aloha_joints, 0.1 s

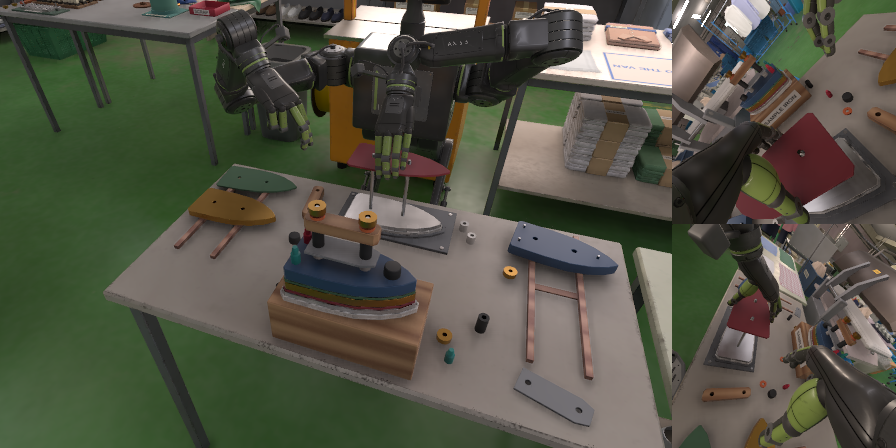R joints 85 37 -40 87 96 -101 -13, 486 -164 223, -3 2 -100, 41 91 1, 96, tips 15 -11 123, 24 105 124, 6 105 125, -10 40 66, -22 39 59. L joints 131 24 -105 114 87 -82 86, 435 52 169, 2 13 -99, -100 0 -2, 96, tips 14 13 123, 21 -106 124, 4 -103 126, -13 -102 122, -27 -97 106. Torso joints 235. Base. Camera 1245 217 667, -72 -26 -64, -34 94 0
[2.293, 0.411, -1.829, 1.989, 1.516, -1.434, 1.500, 1.00, 0.014, 0.013, 0.123, 0.021, -0.106, 0.124, 0.004, -0.103, 0.126, -0.013, -0.102, 0.122, -0.027, -0.097, 0.106, 1.491, 0.640, -0.705, 1.513, 1.674, -1.764, -0.229, 1.00, 0.015, -0.011, 0.123, 0.024, 0.105, 0.124, 0.006, 0.105, 0.125, -0.010, 0.040, 0.066, -0.022, 0.039, 0.059, 0.235, 0.000, 0.000, 0.000]

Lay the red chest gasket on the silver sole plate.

[2.279, 0.392, -1.874, 2.022, 1.478, -1.407, 1.549, 0.91, 0.014, 0.003, 0.126, 0.021, -0.100, 0.126, 0.004, -0.102, 0.125, -0.013, -0.101, 0.122, -0.027, -0.098, 0.105, 1.492, 0.639, -0.705, 1.512, 1.675, -1.765, -0.229, 1.00, 0.015, -0.011, 0.122, 0.024, 0.105, 0.124, 0.006, 0.105, 0.125, -0.010, 0.040, 0.066, -0.021, 0.039, 0.060, 0.235, 0.000, 0.000, 0.000]
